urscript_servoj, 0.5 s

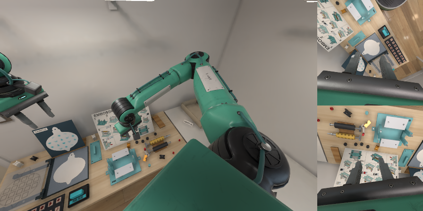R joints 100 46 -109 130 75 -82 86, 466 -198 351, 20 -12 -97, 2 99 -11, 40. L joints 108 23 -94 89 -73 93 -89, 605 60 534, 0 0 -100, -44 90 0, 47. Torso joints 862. Base. Camera 118 -59 840, 54 -52 -66, -69 -73 0
servoj([1.7407, 0.8113, -1.9091, 2.2750, 1.3036, -1.4295, 1.5009]) # right
rq_move(162) # right
servoj([1.8881, 0.4042, -1.6460, 1.5469, -1.2821, 1.6257, -1.5468]) # left
rq_move(146) # left
set_torso([0.862])
set_base([0.000, 0.000, 0.0000])

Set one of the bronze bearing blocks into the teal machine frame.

servoj([1.5348, 0.8297, -2.1454, 2.3418, 0.6549, -1.3249, 1.4855]) # right
rq_move(130) # right
servoj([1.8914, 0.4035, -1.6467, 1.5451, -1.2791, 1.6269, -1.5479]) # left
set_torso([0.860])
set_base([0.000, 0.000, -0.0004])
